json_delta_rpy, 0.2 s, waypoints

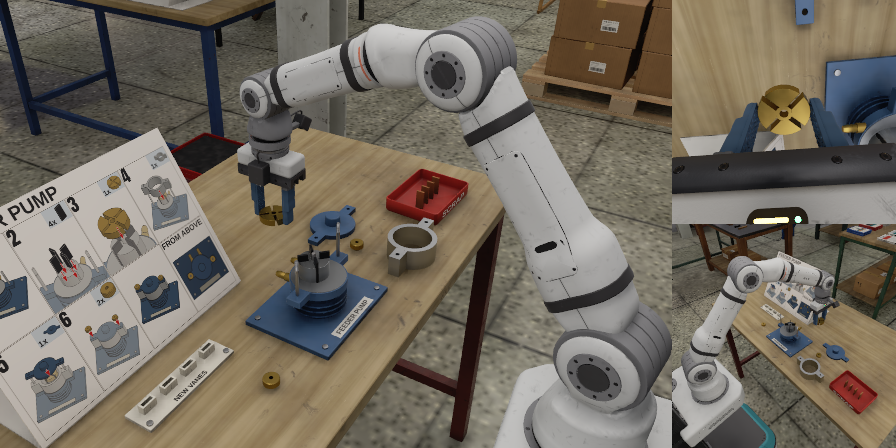R 642 -153 104, 0 0 -100, -100 9 0, 51. Camera 113 694 725, 36 -76 -55, -90 -44 0

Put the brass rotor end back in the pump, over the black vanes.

{"arm": {"position": {"x": -79.2, "y": 56.5, "z": 43.1}, "rotation": {"roll": 0.1, "pitch": 0.2, "yaw": 0.4}, "grip": 0.38}}
